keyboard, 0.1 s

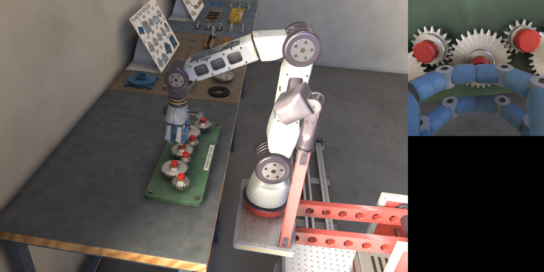R -63 758 1103, 0 100 0, -27 0 -96, 0, tips 19 -5 130, 18 4 130, -18 5 130, -18 -5 130. Base. Camera 826, 2 55 83, 100 -3 0

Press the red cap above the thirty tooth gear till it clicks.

> f6 s1
